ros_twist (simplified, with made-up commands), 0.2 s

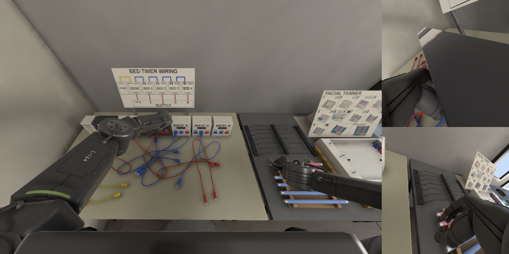R 360 -380 132, 10 10 -99, 71 -71 0, 27, tips 13 19 104, 17 59 105, 3 59 105, -11 59 102, -23 62 91. L 616 232 47, 10 0 -100, -5 -100 0, 24, tips 12 -21 104, 18 -60 106, 3 -56 105, -11 -58 103, -24 -57 93. Base. Head 0 50. Camera 132 -2 706, 64 0 -77, 0 -100 0

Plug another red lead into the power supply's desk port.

right_twist: {linear: {x: -0.002, y: 0.000, z: 0.001}, angular: {x: 0.00, y: 0.00, z: 0.00}}
right_gripper: {position: 0.028}
right_thumb: {thumb_x: 0.000, thumb_y: 0.000, thumb_z: 0.000}
right_index: {index_x: 0.000, index_y: 0.000, index_z: 0.000}
right_middle: {middle_x: 0.000, middle_y: 0.000, middle_z: 0.000}
right_ring: {ring_x: 0.000, ring_y: 0.000, ring_z: 0.000}
right_little: {little_x: 0.000, little_y: 0.000, little_z: 0.000}
left_twist: {linear: {x: -0.009, y: 0.001, z: 0.039}, angular: {x: 0.00, y: 0.00, z: 0.00}}
left_gripper: {position: 0.027}
left_thumb: {thumb_x: 0.003, thumb_y: -0.013, thumb_z: 0.002}
left_index: {index_x: 0.002, index_y: 0.011, index_z: 0.002}
left_middle: {middle_x: -0.006, middle_y: 0.011, middle_z: 0.003}
left_ring: {ring_x: 0.005, ring_y: 0.001, ring_z: -0.002}
left_little: {little_x: 0.004, little_y: -0.016, little_z: 0.001}
cmd_vel: {linear: {x: -0.001, y: 0.000}, angular: {z: 0.00}}
head: {pan: 0.00, tilt: 0.00}
